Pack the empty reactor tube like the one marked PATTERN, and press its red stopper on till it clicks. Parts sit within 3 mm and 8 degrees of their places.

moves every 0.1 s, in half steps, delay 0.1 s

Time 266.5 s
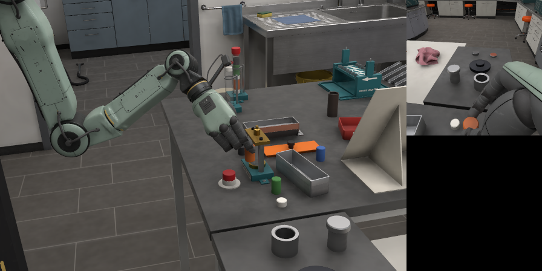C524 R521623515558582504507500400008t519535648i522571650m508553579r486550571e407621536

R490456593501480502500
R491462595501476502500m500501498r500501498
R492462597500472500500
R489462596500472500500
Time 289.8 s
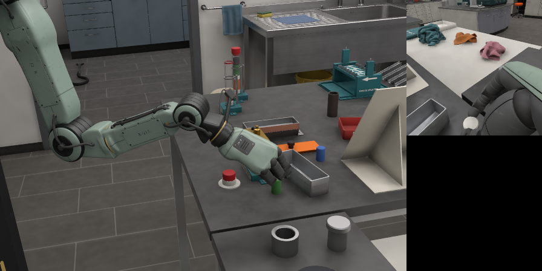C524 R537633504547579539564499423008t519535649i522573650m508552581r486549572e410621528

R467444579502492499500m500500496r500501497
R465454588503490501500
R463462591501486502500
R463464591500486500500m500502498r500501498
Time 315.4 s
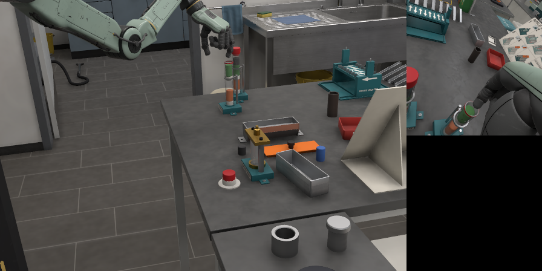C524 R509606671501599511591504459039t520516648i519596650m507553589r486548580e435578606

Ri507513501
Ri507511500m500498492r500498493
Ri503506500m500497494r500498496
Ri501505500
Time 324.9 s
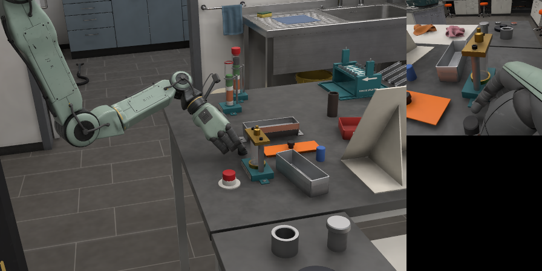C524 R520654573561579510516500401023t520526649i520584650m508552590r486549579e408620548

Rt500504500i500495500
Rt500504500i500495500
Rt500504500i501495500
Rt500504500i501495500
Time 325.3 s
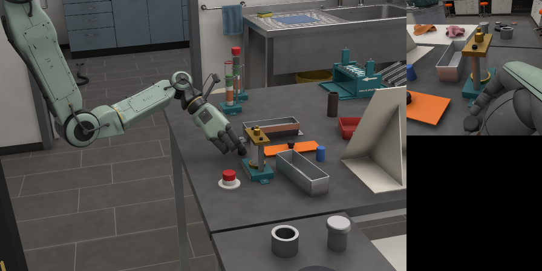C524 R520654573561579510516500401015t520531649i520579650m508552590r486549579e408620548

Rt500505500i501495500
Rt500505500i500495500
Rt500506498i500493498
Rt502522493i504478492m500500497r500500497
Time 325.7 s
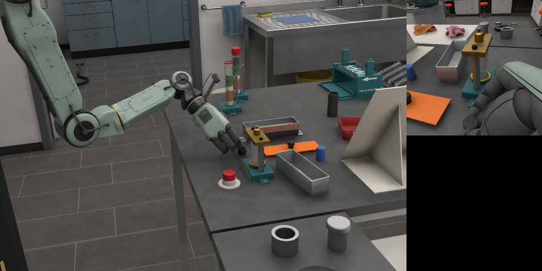C524 R520653573561579510516500401010t520534649i521575651m508552590r486549579e408620548

R500498500502500499500t504537485i507464483m500500496
R497478499504500491500t505542482i508461480r500500496
R494454499506500482500t505542482i507460479m500500496r500500497
R488428503506500482500m500500496r500500497
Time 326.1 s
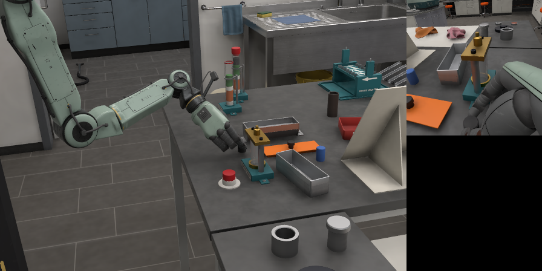C524 R520650573565576511516501401007t519536648i521573650m508553586r486549576e407621547

R479410511505500485500r500500497
R462412519504500488500m500500496r500501497
R444424528504500491500
R428440535505500490500m500500496r500501497
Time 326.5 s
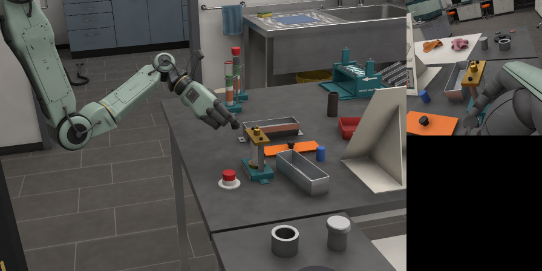C524 R513631576572568514516503401007t519536648i521573650m508553581r486550572e403621545

R418456542507500489500
R411466543508500490500m500500497r500501497
R410472544507500493500
R410476544510500494500m500501498r500501498
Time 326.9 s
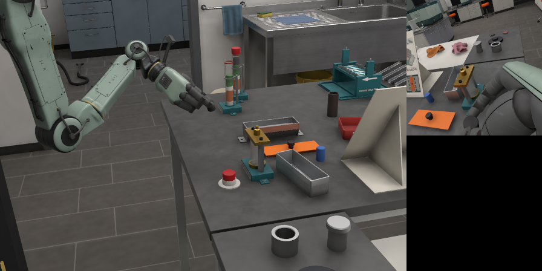C524 R495621585577561517516507402007t519536648i521573650m508553578r486551569e396622543

R411476546510496494500
R411476546508488495500
R416474547507480493500
R436472556501472497500
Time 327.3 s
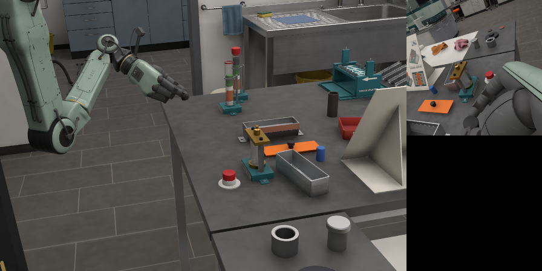C524 R475614596579555526523513404008t519536648i521573650m508554576r486551568e392623541

R463472565493468504500
R502472572489468505500
R536476574488468503500
R557482568488466503500
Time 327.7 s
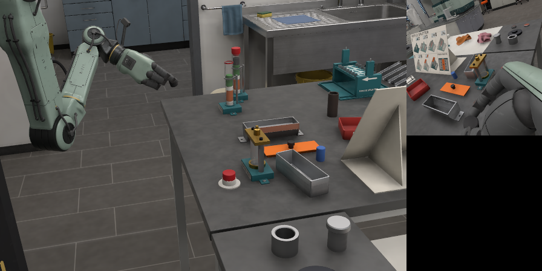C524 R470608611571558540544508411008t519536648i521573650m508554576r486551568e392622544

R567484559488466503500
R571484554488468503500
R571484554488468503500
R573486556488466503500
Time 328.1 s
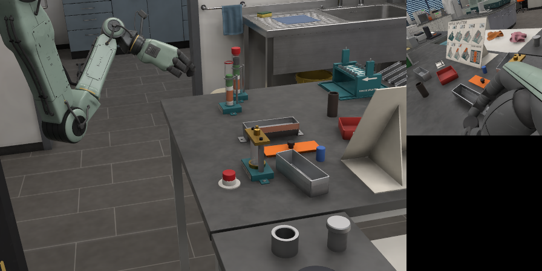C524 R484605625557565550565502424008t519536648i521573650m508554576r486551568e398621553

R574486558488466503500
R574486558489466502500
R571488562490468504500
R567492567492470505500t507541481
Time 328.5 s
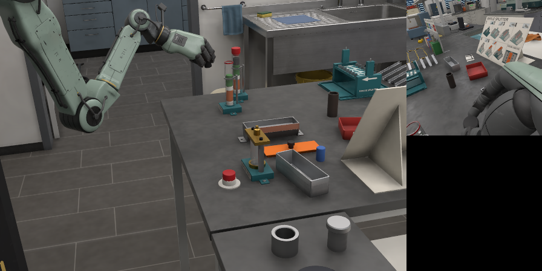C524 R500602638542571557582497443008t519536648i521573650m508554576r486551568e408617562

R563494571491472508500
R553498566491480508500
R535500553491490508500
R516500530
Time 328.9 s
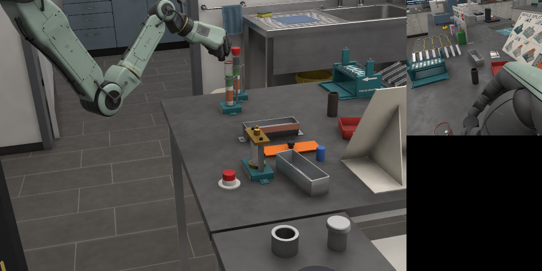C524 R512602653527578557591499458007t520537648i521573650m508554576r486551568e421610573

hold
R499500498
hold
hold
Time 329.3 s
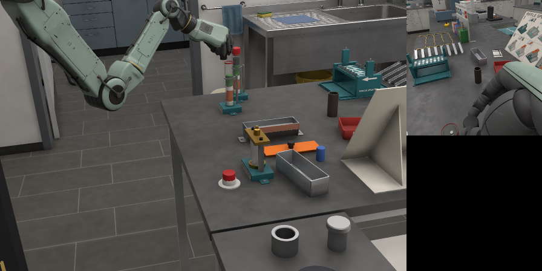C524 R513602655526579556591499459007t520537648i521573650m508554576r486551568e424607577

hold
R501502502
R501502502
hold
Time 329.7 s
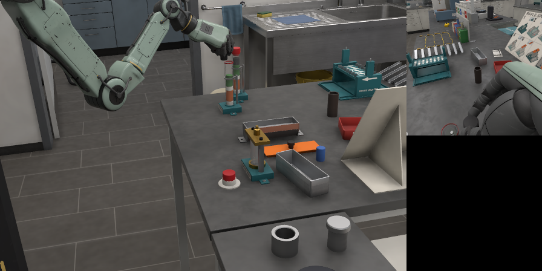C524 R513602655526579556591500459007t520537648i521573650m508554576r486551568e424607577

hold
R509504522
R519508545499500498500
R520512547498500497500
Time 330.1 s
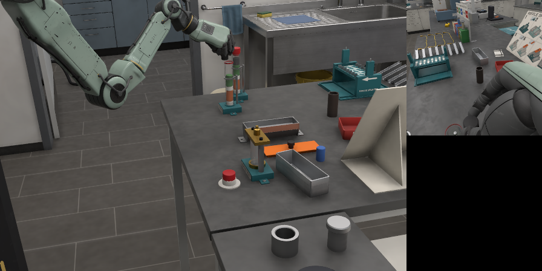C524 R514603659526579556591499459007t520537648i521573650m508554576r486551568e424606578

R516516537498500497500
R509516523
R504514510501500497500
R501514502
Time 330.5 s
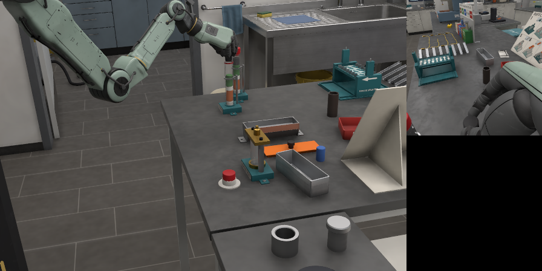C524 R518606666528579555591497459007t520537648i521573650m508554576r486551568e426603582

R500516500500500500500
R500518500
R500520500
R501526502498500501500
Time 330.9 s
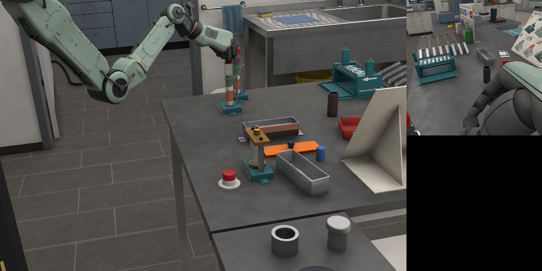C524 R518609666528578555591497459007t521537648i521573650m508554576r486551568e425604582

R501526502
R500522500
hold
R501514502t503540482
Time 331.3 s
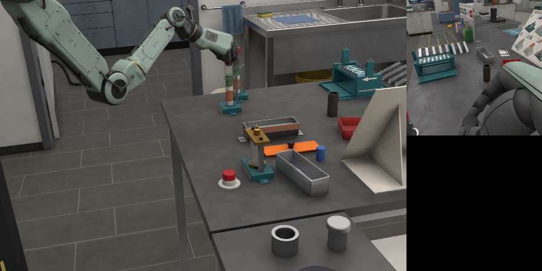C524 R518611666528578555591496459007t523537648i521573650m508554576r486551568e425604581

hold
Rt501531488i505468486
R501506502t500511497i501489497
R501502502t500499500i499500500
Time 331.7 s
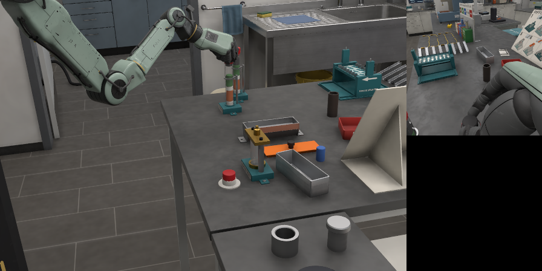C524 R518611666528579555591496459008t523537648i523573650m508554576r486551568e425604581

R501500502500500500500i499501500
Ri500501500
Rt500500499
R500498500t500498499i499502499
R500484500t499494500i498506499m500499503r500499503
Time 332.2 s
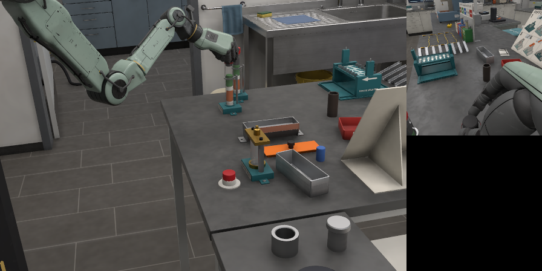C524 R518611666528579555591496459011t522534648i521576651m508554576r486551568e425604581

R501468502498500501500t498491500i498511499m500497505r500498507
R496468505490500506500t498490501i499512500m500499509r500497508
R489476509480500513500t498490500i499511500m500500505r500498508
R489484512475500516500t499490500i500510500m500501507r500499505
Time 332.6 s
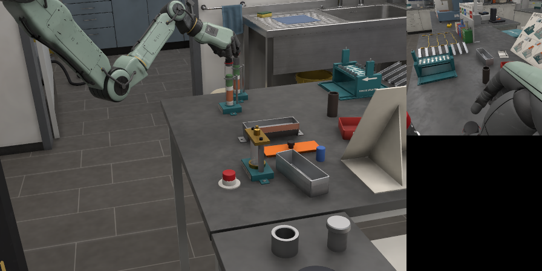C524 R517606666526581552591497459023t521526648i520586649m508551581r486549574e427602584

R488492515473500517500t499493500m500500505r500500504
R488496515473500517500m500500505
R488494515473500517500
R487496513473498517500
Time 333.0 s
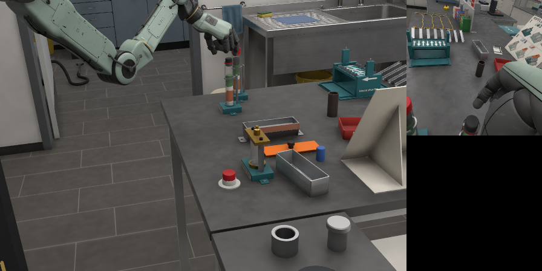C524 R514604668516592535591500459038t520517648i520595650m508552589r486548579e431592594

R485496514473498517500
R483498515476500515500
R484500512481500512500
R490506506490500506500
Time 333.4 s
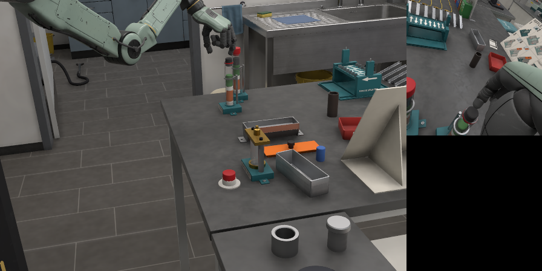C524 R510604671503599516591503459039t519516648i520596650m508552589r486548580e435580604

R497512502
R499518498501500502500
R501522497
R499528498499500503500
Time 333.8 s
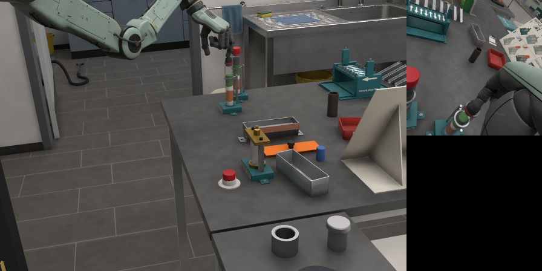C524 R509606671500599512591504459038t519516648i520595649m508552589r486548580e435578605

R499536498
R500540500i499501501
R500540500i499502501
R499540498
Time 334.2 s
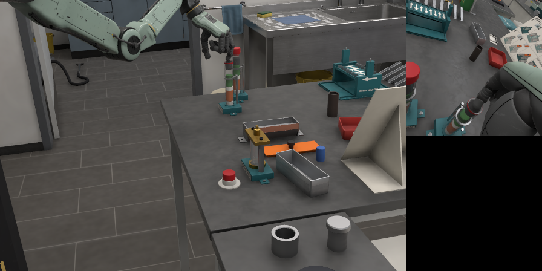C524 R509610671501599511591504459038t519516648i520594649m508552589r486548580e435579605

R499538498i500503501
R499532498500500504500
R501528497501500506500i499503501
R501530497i499503500
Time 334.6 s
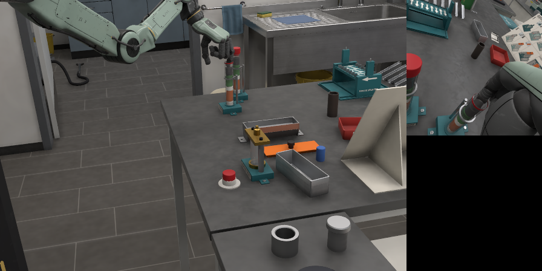C524 R509614671501599511591504459038t519516648i520595650m508552589r486548580e434581604

R500532500500500507500
R500534500499500510500
Ri500503501
Ri500503501
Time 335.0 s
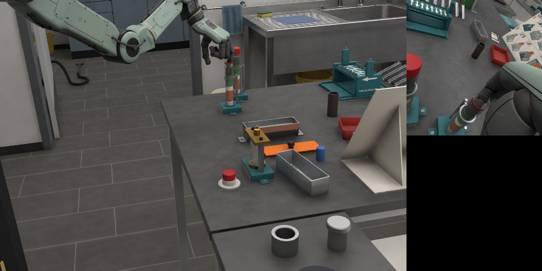C524 R509615671501599512591504459038t519516648i519595650m508552589r486548580e434580604

hold
R497530499500500507500t500499501i500505501
R497514502499500506500t500496500i500510500
R495494503499500503500t500496500i500510500
R497468502501500502500i500510500
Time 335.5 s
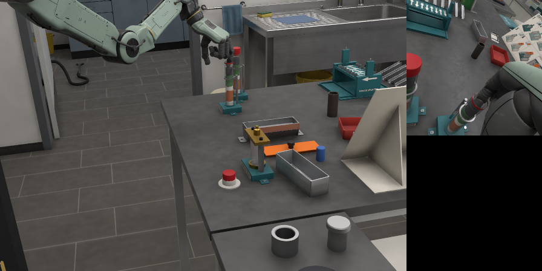C524 R508614671501599511591503459043t519514649i519600650m508552589r486548580e433581604

R498446497i500504500
R494444471i500501500
R490460443500502500500i500496500
R489486417502508496500i500495500
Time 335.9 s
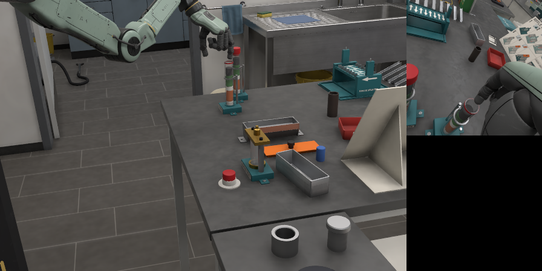C524 R507605669501599511591504459048t520512649i519606650m508552589r486548580e434580604

R488506404505514492500
R486516405507520489500
R485518411509524485500
R483518416511526484500
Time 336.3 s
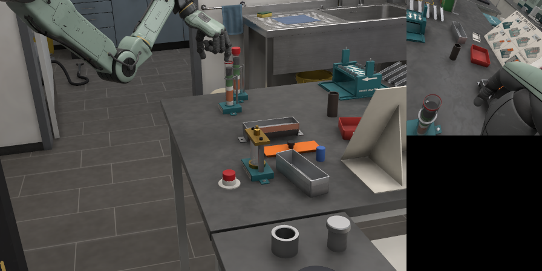C524 R504605648510598516586500449045t519512649i519601650m508552589r486548580e428598589

R485518420511526484500
R488518423509526485500
R488518423508528486500
R486518421508528486500
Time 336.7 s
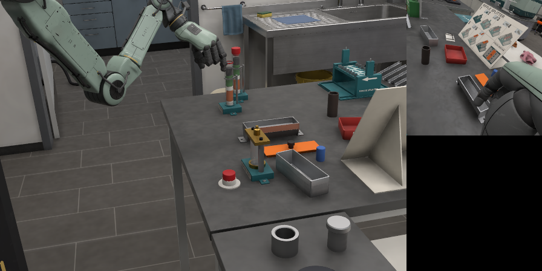C524 R502608632524595521576496435045t519512649i519601650m508552589r486548580e422606580

R486518421508526486500
R488516423508526486500
R489516425508526486500
R489518425507526489500
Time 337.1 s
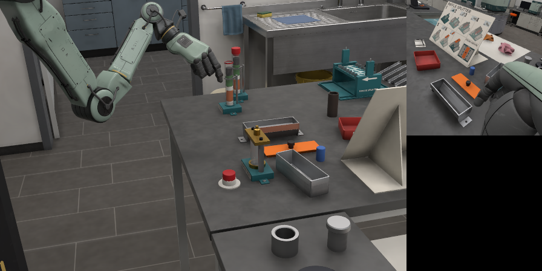C524 R500611615538590522560494421045t519512649i519601650m508552589r486548580e415614569

R486518424507528489500
R487516426507528489500
R487516426505526490500
R487518426505526490500
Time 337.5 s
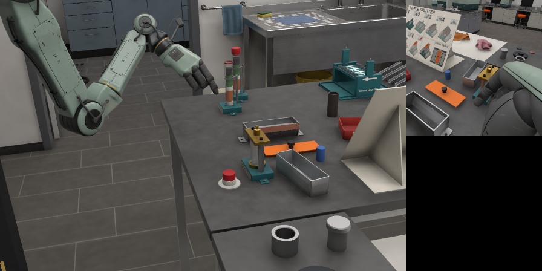C524 R497615598550584518542494410045t519512649i519601650m508552589r486548580e408618558

R489518425505526490500
R488516427505526490500
R488516427505526490500
R488516427505526490500
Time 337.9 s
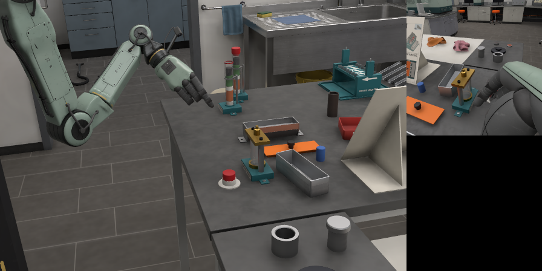C524 R495618581560579512523496403045t519512649i519601650m508552589r486548580e401621548

R488516427504526491500
R491516428505526492500
R490516426505526492500
R489516425503524493500
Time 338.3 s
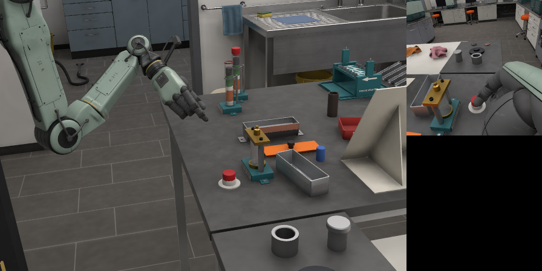C524 R493622564567574503504500400045t519512649i519601650m508552589r486548580e396622541

R488518420502524496500
R494526414501520502500
R500536413499514506500
R514552423498508508500
